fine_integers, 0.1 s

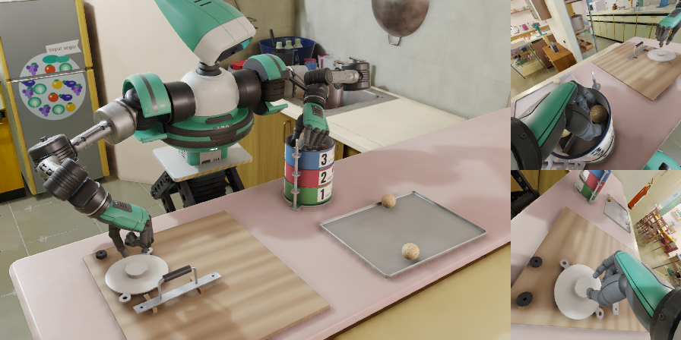R 495 -410 80, -1 1 -100, 21 98 1, 12, tips 15 27 125, 15 66 125, 6 43 74, -10 40 66, -22 39 60. L 384 86 142, -7 -43 -90, -95 30 -7, 25, tips 16 -19 124, 15 -75 125, 6 -43 71, -10 -41 63, -22 -39 57. Base. Camera 1362 -645 701, -76 47 -45, 53 85 -1
49451,-40991,7964,-3333,-31165,-106,1237,1525,2729,12453,1535,6599,12506,606,4333,7414,-1014,3994,6604,-2160,3902,5985,38383,8581,14211,16268,-22623,4459,2505,1559,-1913,12387,1507,-7495,12509,611,-4339,7113,-1033,-4075,6285,-2152,-3909,5736,0,0,0

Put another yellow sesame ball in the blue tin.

49452,-40989,7966,-3332,-31165,-106,1244,1516,2734,12455,1508,6613,12503,597,4338,7473,-1019,4001,6649,-2111,3903,6022,38355,8662,14978,16268,-22623,4457,2603,1540,-1890,12392,1509,-7564,12509,608,-4343,7153,-1035,-4080,6460,-2113,-3904,5772,11,-5,0
